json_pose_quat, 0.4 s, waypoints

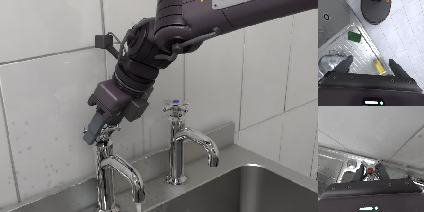R 543 -726 1068, 50 -21 -84, -53 -84 -10, 39. L 511 -37 1217, 0 0 -100, 0 100 0, 110. Camera 428 -48 1385, 1 -93 -36, -100 0 -2
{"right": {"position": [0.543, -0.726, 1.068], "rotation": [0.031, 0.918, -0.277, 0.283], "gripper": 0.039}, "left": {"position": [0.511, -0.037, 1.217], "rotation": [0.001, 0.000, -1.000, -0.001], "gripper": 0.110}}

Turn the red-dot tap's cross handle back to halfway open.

{"right": {"position": [0.543, -0.723, 1.067], "rotation": [-0.019, 0.945, -0.131, 0.300], "gripper": 0.030}, "left": {"rotation": [0.000, 0.000, -1.000, -0.001]}}
